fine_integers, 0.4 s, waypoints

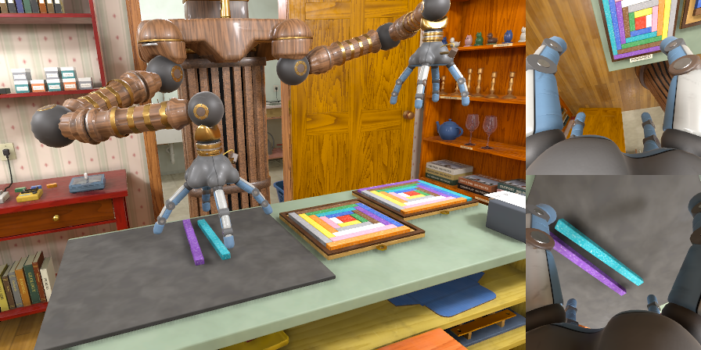R 608 -198 53, 0 0 -100, 100 2 0, 195, tips 0 -122 172, 138 0 161, 0 130 168, -139 0 161. L 465 553 297, 0 0 -100, 57 -82 0, 195, tips 0 110 179, 110 0 179, 0 -110 179, -110 0 179. Camera 1461 -349 418, -91 30 -27, 32 95 -4
60822,-19835,5251,-22038,-22376,-76,19540,0,-12202,17217,13843,-2,16138,23,12965,16801,-13856,-26,16131,46481,55296,29719,29953,9398,-16,19540,0,10974,17884,10978,3,17881,-2,-10967,17887,-10982,4,17879

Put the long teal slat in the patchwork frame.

60330,-20911,4513,-21323,-23028,67,19540,0,-12407,17096,13987,-2,16013,22,12958,16810,-13995,-28,16010,46486,55294,29742,29960,9389,-19,19540,0,10974,17884,10978,3,17881,-2,-10967,17887,-10982,4,17879
